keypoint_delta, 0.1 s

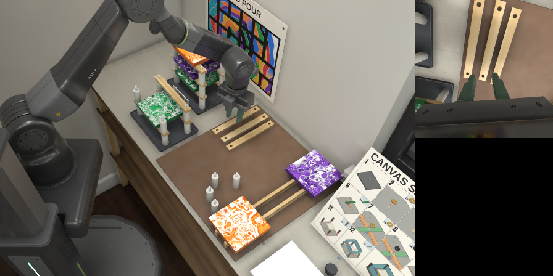R 91 1016 912, 0 100 0, 80 0 -60, 31. Base. Camera 1919, 0 78 63, 100 0 0

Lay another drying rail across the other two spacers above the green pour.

R524516490506501507496500495 B500500500
